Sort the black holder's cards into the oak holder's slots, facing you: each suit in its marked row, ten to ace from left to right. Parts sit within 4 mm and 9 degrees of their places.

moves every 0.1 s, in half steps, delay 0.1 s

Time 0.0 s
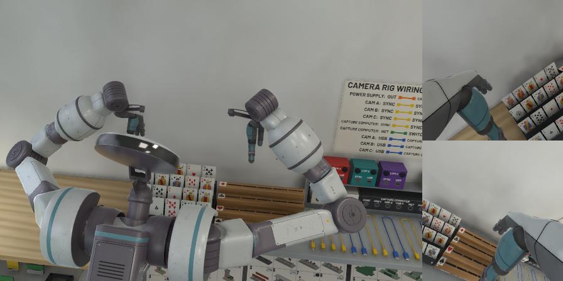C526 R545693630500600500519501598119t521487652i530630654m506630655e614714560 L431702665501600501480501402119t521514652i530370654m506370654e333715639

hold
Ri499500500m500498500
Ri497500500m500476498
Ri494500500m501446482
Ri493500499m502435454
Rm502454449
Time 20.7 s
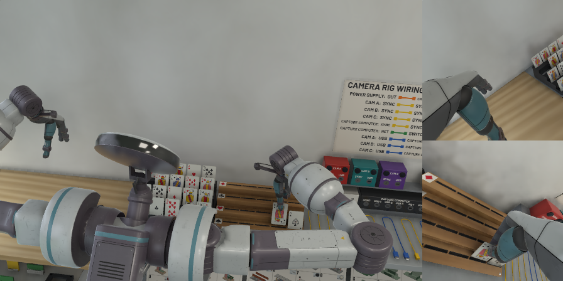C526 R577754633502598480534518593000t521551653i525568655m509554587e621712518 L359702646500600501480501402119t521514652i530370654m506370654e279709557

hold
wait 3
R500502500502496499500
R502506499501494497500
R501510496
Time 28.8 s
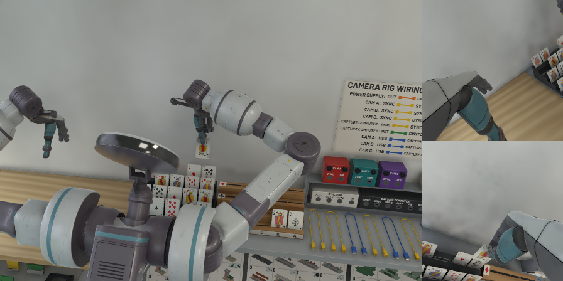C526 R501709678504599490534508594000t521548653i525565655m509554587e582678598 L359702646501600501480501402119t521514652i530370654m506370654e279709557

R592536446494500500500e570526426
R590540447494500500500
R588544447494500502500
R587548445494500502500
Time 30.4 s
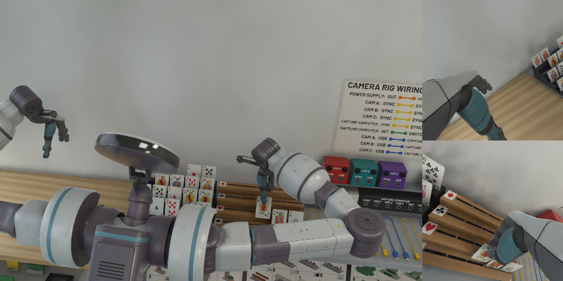C526 R561750637502598481533517593000t521548653i525565655m509554587e620708531 L359702646501600501480501402119t521514652i530370654m506370654e279709557

R500520494
hold
hold
hold
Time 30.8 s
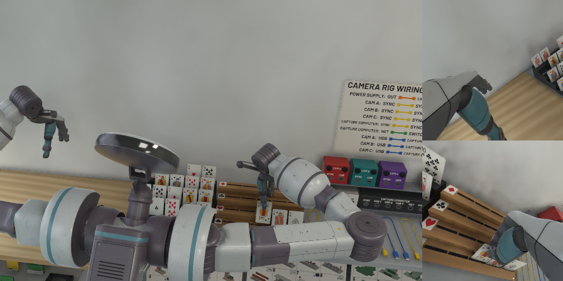C526 R561754636502598481533517593000t521548653i525565655m509554587e621710529 L359702646500600501480501402119t521514652i530370654m506370654e279709557

R498504501501500497500
R498510501
R499514498
R499516496
R498518494502498499500
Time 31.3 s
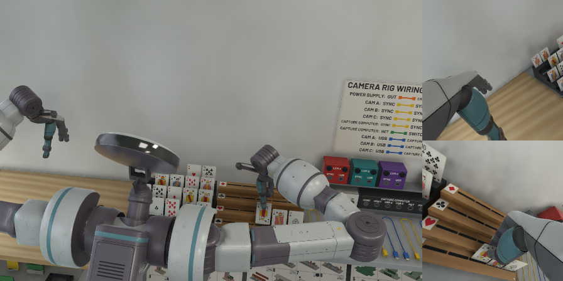C526 R561756636503598481533517593000t521548653i525565655m509554587e621710529 L359702646500600501480501402119t521514652i530370654m506370654e279709557

R500522494
R499522492500500500500
R500518494
R499510498
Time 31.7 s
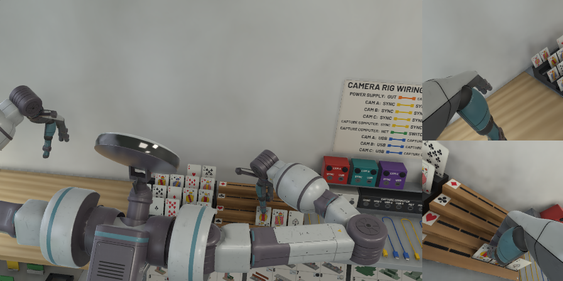C526 R561760634504598482533516593000t521548653i525565655m509554587e621712527 L359702646501600501480501402119t521514652i530370654m506370654e279709557

hold
hold
hold
Rt500502500i500499500
R501502497t501500500i500499500
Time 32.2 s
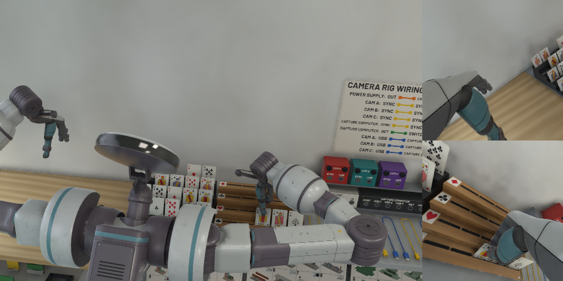C526 R561761634503598482533516593000t521548653i525565655m509554587e621712527 L359702646500600501480501402119t521514652i530370654m506370654e279709557

Rt500499500i500501500
R500502500
Rt500499500i500501500
Rt500499500i500502500
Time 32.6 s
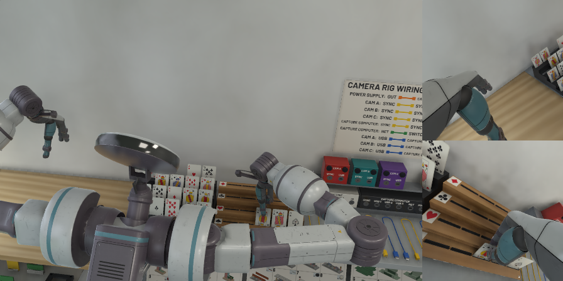C526 R561761634503598482533516593000t521547653i525566655m509554587e621712527 L359702646500600501480501402119t521514652i530370654m506370654e279709557

R500498500t500495500i499505500
R501494502t500494500i499508500m500500503
R501484504i499507500m500500504
R499474509t500498500m500500504
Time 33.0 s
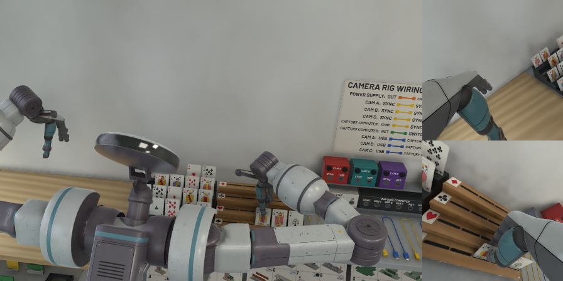C526 R561761634503598482533516593001t521541653i524572655m509554589e621712527 L359702646500600501480501402119t521514652i530370654m506370654e279709557

R489454518t501500500e498480526
R476440529t500501500m500500502e494472546 Le501496496
R452434539502500499500e488468571
R429438545e483470592
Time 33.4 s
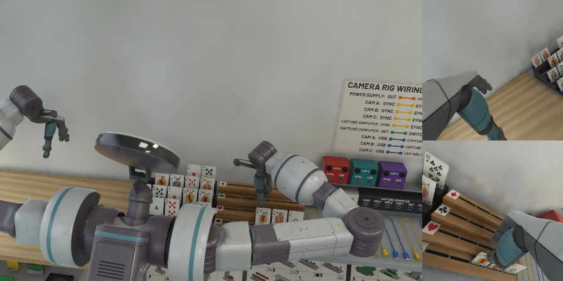C526 R558751639503598482533516593003t521541653i524575655m509554592e620708532 L359702646500600501480501402119t521514652i530370654m506370654e279708557

R411444549504500499500e472464606
R402456548504500499500e467462608
R399466545504500499500 Le499506503
R396472541506500498500
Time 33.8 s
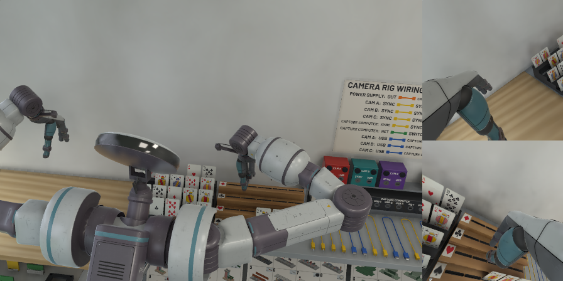C526 R539740649504599484533514593003t521541653i524575655m509554593e615701553 L359702646500600501480501402119t521514652i530370654m506370654e279708557

R394480542506500498500
R394482542506500500500e441468602
R391488541506500500500e440468596
R390490537506500500500
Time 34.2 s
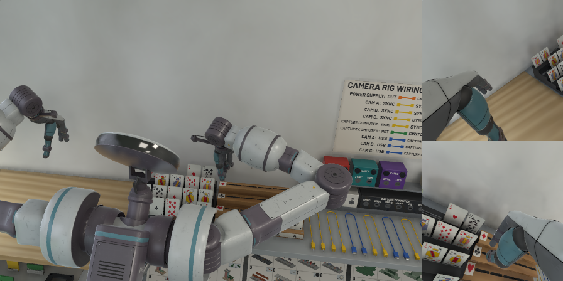C526 R517736657504599488533510594003t521541653i524575655m509554593e605695575 L359702646500600501480501402119t521514652i530370654m506370654e279709557

R390496537506500498500
R392500536506502498500
R391508534e421486586
R396512531504500501500e422486575
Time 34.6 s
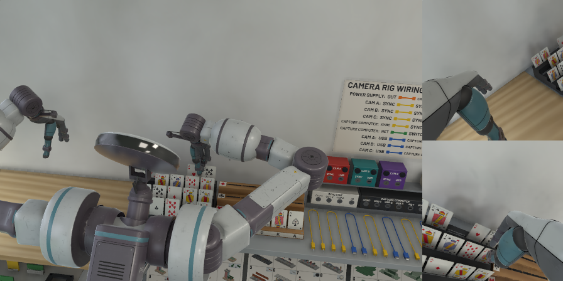C526 R494735665506599492534506594003t521541653i524575655m509554593e590690595 L359702646500600501480501402119t521514652i530370654m506370654e279709557

R407518525
R424524517
R446532508
R466534501
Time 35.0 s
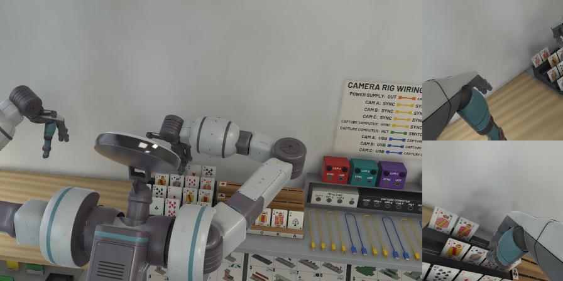C526 R476739670506600493534505594003t521541653i524575655m509554593e574689609 L359702646500600501480501402119t521514652i530370654m506370654e279709557

R486528496
R496520495
R501510496
hold
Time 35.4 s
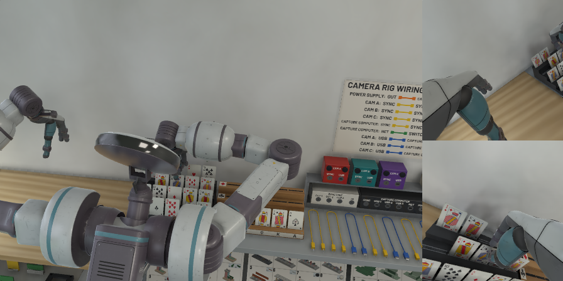C526 R473745669505600493534505594003t521541653i524575655m509554593e571692612 L359702646500600501480501402119t521514652i530370654m506370654e279709557

hold
R499504498t500502500i500498500
R500508494t500505500i500494500
R500510494t500505500i501494500
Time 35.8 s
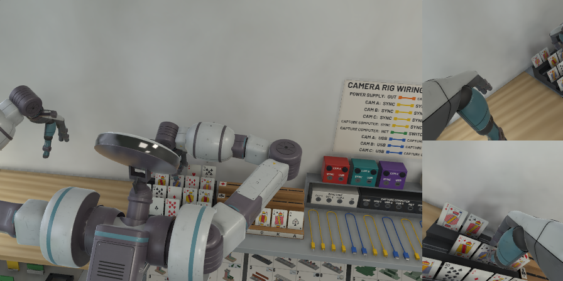C526 R472745669505600493534505594001t521542653i524574655m509554593e571692612 L359702646500600501480501402119t521514652i530370654m506370654e279709557

R499508496t500505500i501494500
R499504498t500505500i501495500
Rt500505500
Rt500502499i500496499
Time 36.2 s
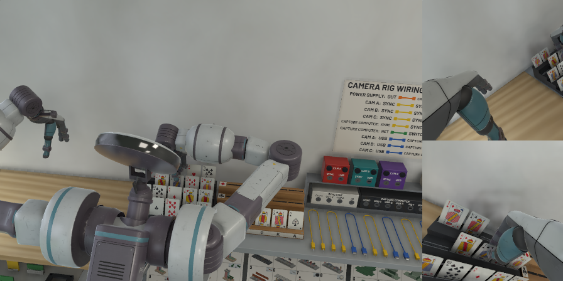C526 R472747668505600493534505594000t521548654i525567656m509554593e572693612 L359702646500600501480501402119t521514652i530370654m506370654e279709557

R500498500t500502499i500495499m500500497
R501490504t501504499i501494498m500500496
R501478508m500499496
R501456515m500500497
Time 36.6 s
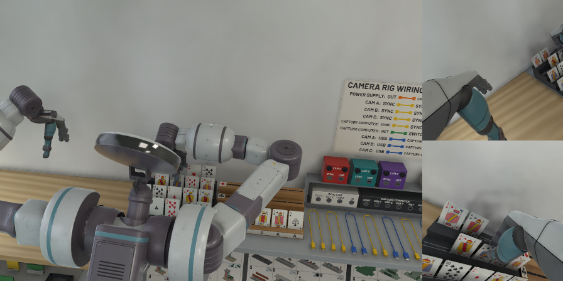C526 R473745668505600493534505594000t521547654i525563655m509554590e572693612 L359702646500600501480501402119t521514652i530370654m506370654e279709557

R503436520
R504416526
R507406527e487452494
R516412522498500501500e496452487
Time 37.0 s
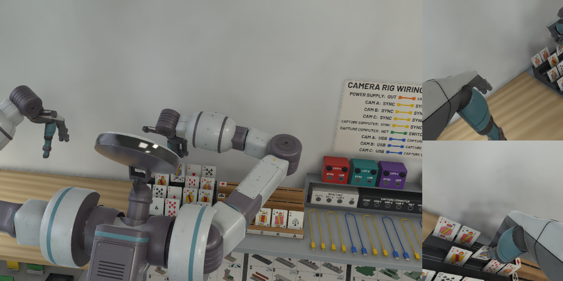C526 R473731673505600493534505594000t521546654i526562654m509554587e570687612 L359702646500600501480501402119t521514652i530370654m506370654e279709557

R530426513i500499500m500500499e510466480
R551448500498500501500
R567466486498500501500
R586486473496500501500
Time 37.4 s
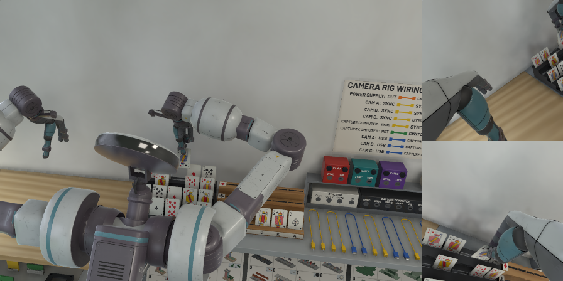C526 R481717675505600491534506594000t521547654i525564655m509554587e572680608 L359702646501600501480501402119t521514652i530370654m506370654e279709557

R597504461
R601520455494500502500
R599528454494500500500e576528426
R596536453492500501500e571530423
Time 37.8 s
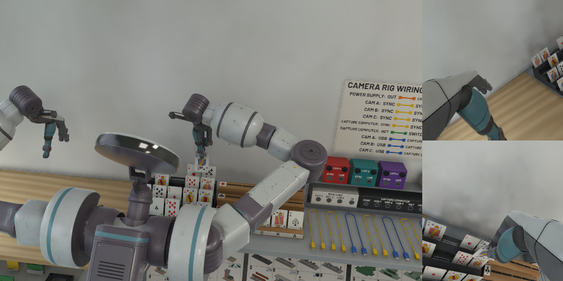C526 R501718667504599489534509594000t521548654i525564655m509554587e588684595 L359702646501600501480501402119t521514652i530370654m506370654e279709557

R592542452e568536420
R591548450494500500500e565540417
R588550449494500500500e560540414
R585554450494500502500e555542412
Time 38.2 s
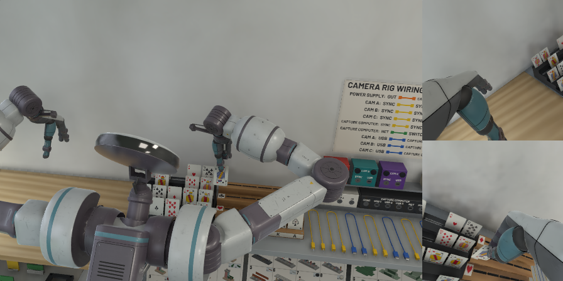C526 R520727656504599485534513593000t521548654i525564655m509554587e602691578 L359702646501600501480501402119t521514652i530370654m506370654e279709557

R583558451494500502500e550542409
R578560450e545540407
R571562453496500499500
R557558457
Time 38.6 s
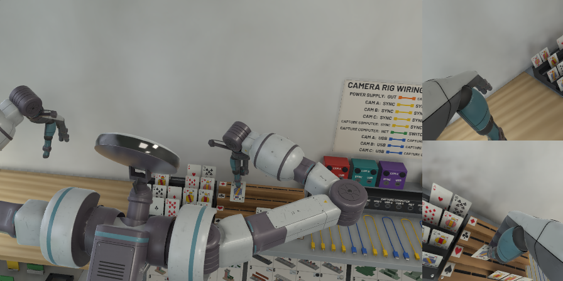C526 R537740646503598482533516593000t521548654i525564655m509554587e613700559 L359702646501600501480501402119t521514652i530370654m506370654e279709557

R545556464
R527550474498500501500
R513542481
R502530489
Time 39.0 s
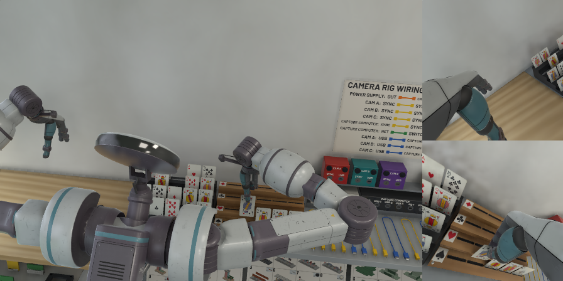C526 R545751639503598481533517593000t521548654i525564655m509554587e618707545 L359702646501600501480501402119t521514652i530370654m506370654e279709557

R500520494
hold
hold
R500500500
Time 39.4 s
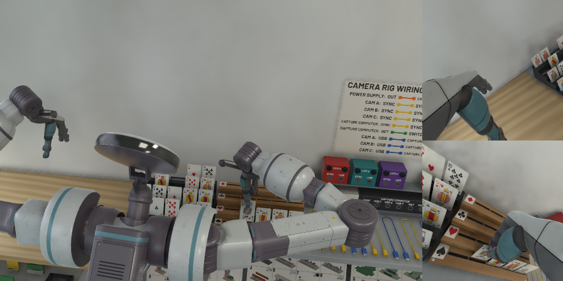C526 R545754638503598481533517593000t521548654i525564655m509554587e618708543 L359702646500600501480501402119t521514652i530370654m506370654e279709557

hold
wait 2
R499504503493504498500
R497506505486508496500
R497510505
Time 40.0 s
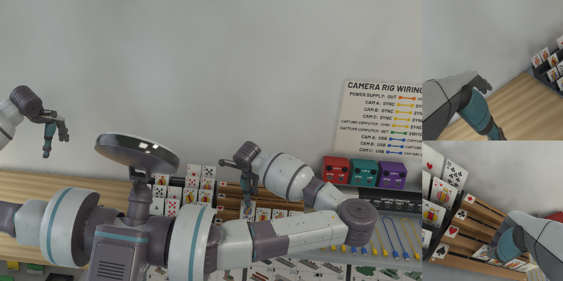C526 R545755637503597478535520591000t521548654i525564655m509554587e618708544 L359702646500600501480501402119t521514652i530370654m506370654e279709557

R500514500
R500518494499502498500
R499520492e501500497
R500522494500500500500
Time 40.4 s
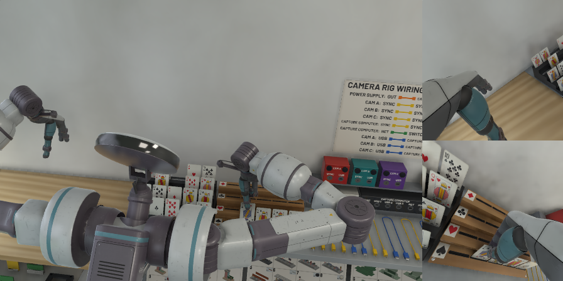C526 R545758637504597474538522590000t521548654i525564655m509554587e617709547 L359702646500600501480501402119t521514652i530370654m506370654e279709557

R501518496
R499512496
hold
hold
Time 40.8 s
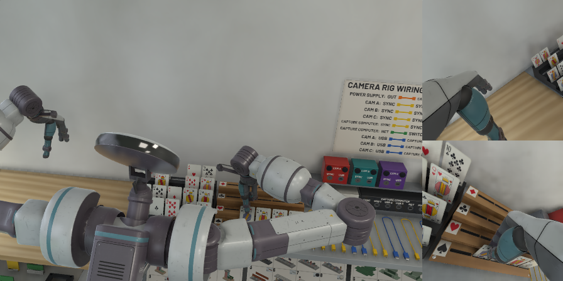C526 R545761636504597474537522590000t521548654i525564655m509554587e618709546 L359702646500600501480501402119t521514652i530370654m506370654e279709557

hold
R500502500t501503499i500499500
Rt500499500i500501500
hold
R500502500t500499500
Rt500499500i500501500
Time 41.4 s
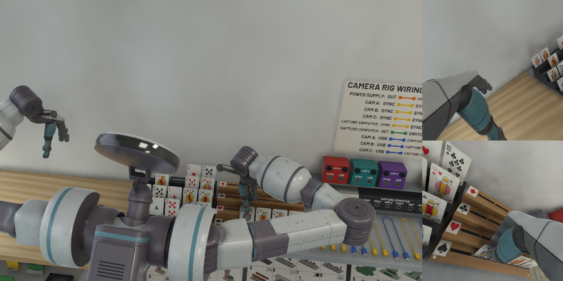C526 R545761636504597474538522590000t521546654i525565655m509554587e618709546 L359702646500600501480501402119t521514652i530370654m506370654e279709557

Rt500499500
R500498500t500495500i499505501
R501494502t501494499i499509500m500500503
R501486504i499508500m500500505
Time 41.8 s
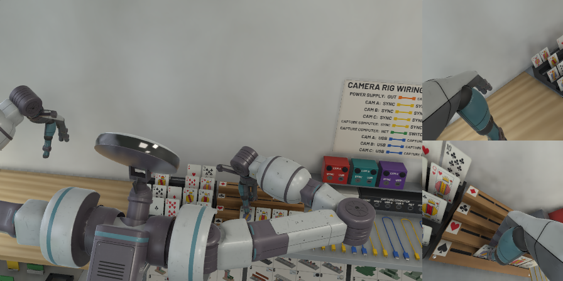C526 R545761636504597474538522590000t520543654i525568656m509554587e618709546 L359702646500600501480501402119t521514652i530370654m506370654e279709557

R499476509t501498500
R488464515t500501500m500500503
R473454522t500501500
R448450528e479472564
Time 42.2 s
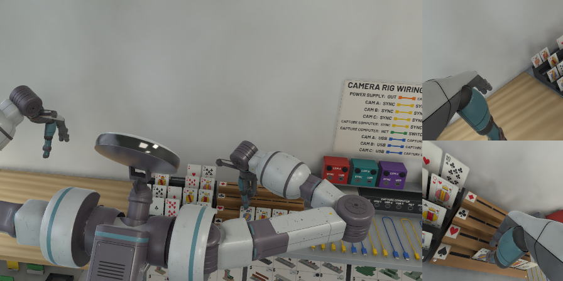C526 R544755638503597475538522590003t521541653i524575655m509554592e617708549 L359702646500600501480501402119t521514652i530370654m506370654e279709557

R427450533502500499500e469462584
R410454534504498499500
R403458532506498500500
R401464531506498500500
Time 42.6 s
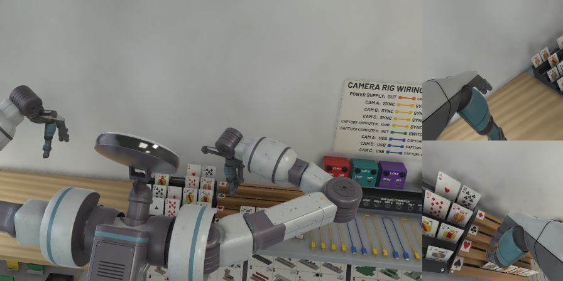C526 R528745645504597476537521591003t521541653i524575655m509554592e611701564 L359702646500600501480501402119t521514652i530370654m506370654e279709557

R399468532508498499500e446468590
R396474531508498499500e439464588
R396476529508498499500
R395480527508498499500
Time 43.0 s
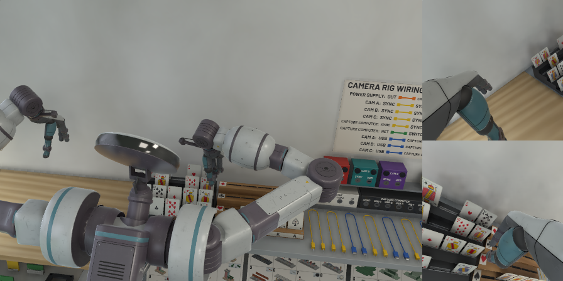C526 R506739652505598482536516592003t521541653i524575655m509554592e600695583 L359702646500600501480501402119t521514652i530370654m506370654e279709557

R395482527511498501500e426458574
R394488525511498501500e420442565
R394492523509500501500e420452563
R393500521508500499500e415470567
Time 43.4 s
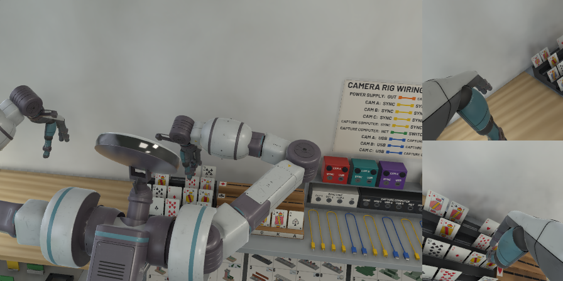C526 R484736657505599488535509593003t521541653i524575655m509554592e584686599 L359702646500600501480501402119t521514652i530370654m506370654e279709558

R395508521508498499500e412484565
R402520516
R412532508504498501500
R437544500
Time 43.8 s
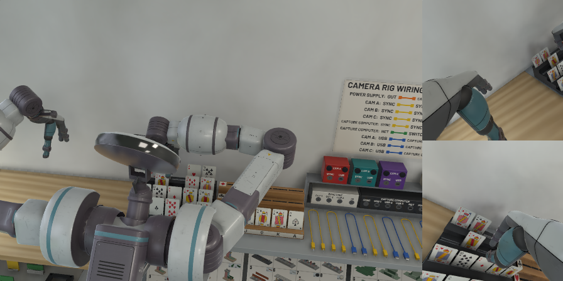C526 R463738661506599492534506594003t521541653i524575655m509554592e566682613 L359702646500600501480501402119t521514652i530370654m506370654e279709557

R461550492
R483550487
R494544487
R499532490
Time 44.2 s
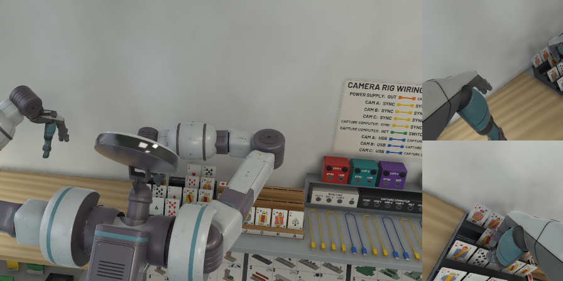C526 R455748659506600493534504594003t521541653i524575655m509554592e558686619 L359702646500600501480501402119t521514652i530370654m506370654e279709557

R500520494
hold
hold
R500500500
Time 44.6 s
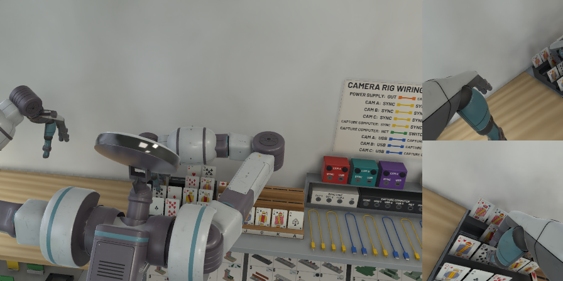C526 R455752658506600493534504594003t521541653i524575655m509554592e558689620 L359702646500600501480501402119t521514652i530370654m506370654e279709557

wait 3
R499504498t500504500i500495500
R500508494t500505500i500494500
R500508494t500505500i501493500
R499506496t500505500i501493500
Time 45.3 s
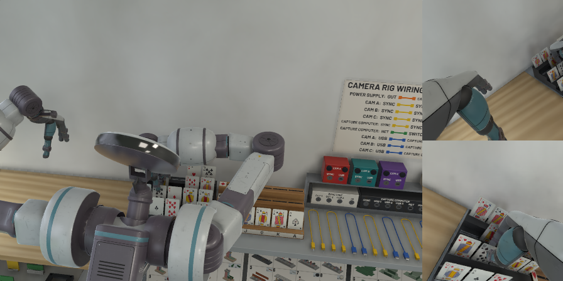C526 R455753658506600493534505594000t521544653i524571656m509554592e558689620 L359702646500600501480501402119t521514652i530370654m506370654e279709557

Rt500504500
Rt500505500
Rt500502499i500496499
R501498502t501503498m500500497
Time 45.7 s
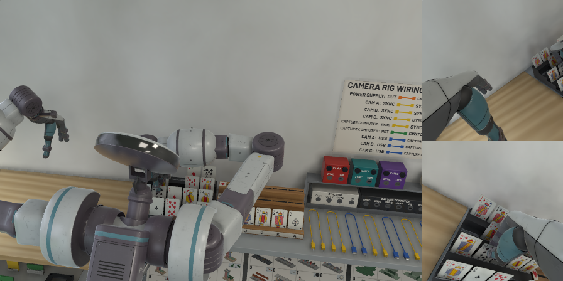C526 R455753657506600493534504594000t521548654i525565655m509554592e558689620 L359702646500600501480501402119t521514652i530370654m506370654e279709557

R501490504m500500496
R503476508m500500496
R503454514m500500497
R503432520
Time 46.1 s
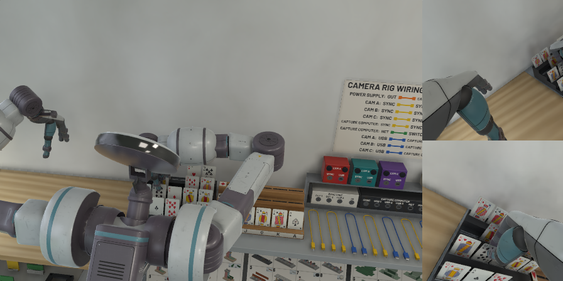C526 R455751658505600493534504594000t521548653i525565655m509554589e558688620 L359702646500600501480501402119t521514652i530370654m506370654e279709557

R503412527e497452486
R508402529498500501500e499450484
R521408525e509456478
R537426515496500501500
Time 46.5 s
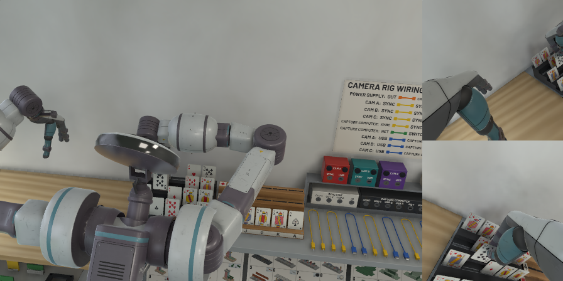C526 R456734663505600493534505594000t521548653i525565655m509554587e558680617 L359702646500600501480501402119t521514652i530370654m506370654e279709557

R562448502
R584466493496500501500
R601488481494500502500
R609504474494502500500
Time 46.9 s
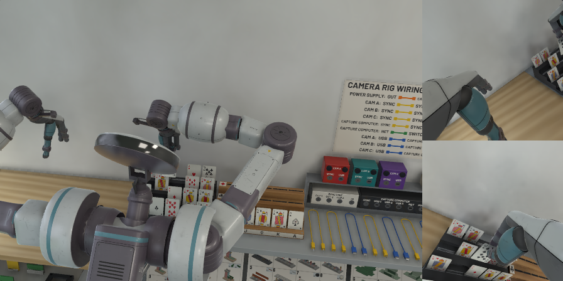C526 R468722665505599491534507594000t521548653i525565655m509554587e567676610 L359702646501600501480501402119t521514652i530370654m506370654e279709557

R612520469494502500500
R609528466492500501500e589530426
R604536465492500501500e586534423
R602540464494500500500e577536421
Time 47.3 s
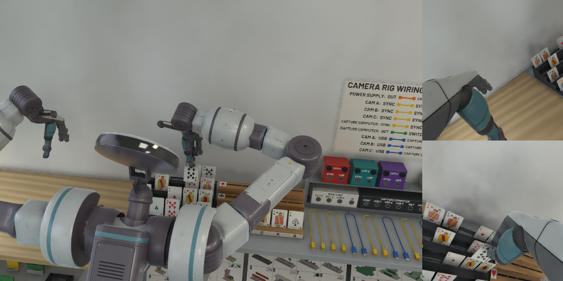C526 R491725658504599486534512593000t521548653i525565655m509554587e586682596 L359702646501600501480501402119t521514652i530370654m506370654e279709557

R599548462494500500500e574542418
R597550461494500500500
R592554461494500502500
R586558461
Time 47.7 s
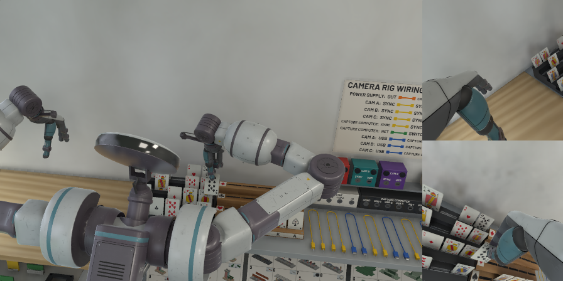C526 R512735650503598482534516593000t521548653i525565655m509554587e602691579 L359702646501600501480501402119t521514652i530370654m506370654e279709557

R573558465496500499500
R557556468
R534552476e523524454
R515544482e515512470
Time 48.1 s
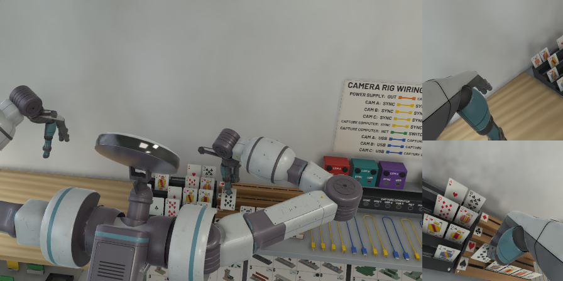C526 R527746643503598480534518592000t521548653i525565655m509554587e612700563 L359702646501600501480501402119t521514652i530370654m506370654e279709557

R504532488e506510487
R500520494
R499510498
R500502500
